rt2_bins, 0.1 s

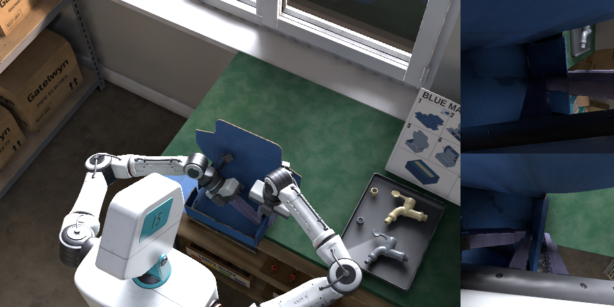R 445 -120 793, -1 14 -99, 2 -99 -14, 24. L 440 -92 767, 1 -78 -63, 1 -63 78, 0. Base. Camera -314 -509 2549, 44 29 -85, 50 -86 -3

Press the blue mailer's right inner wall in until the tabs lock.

0 128 127 128 142 128 128 190 128 126 128 127 128 128 254 128 128 128
